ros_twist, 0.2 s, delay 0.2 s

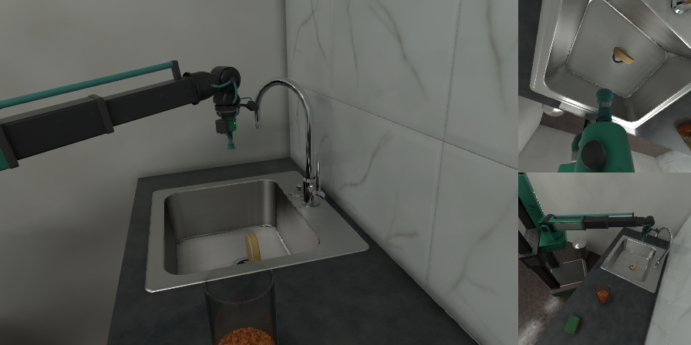R 832 -329 345, 0 0 -100, 0 -100 0, 40. Camera 20 -948 661, 78 51 -36, 53 -85 -6

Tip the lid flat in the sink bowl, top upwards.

twist: {linear: {x: -0.014, y: -0.109, z: -0.200}, angular: {x: 0.00, y: 0.00, z: 0.00}}
gripper: {position: 0.040}
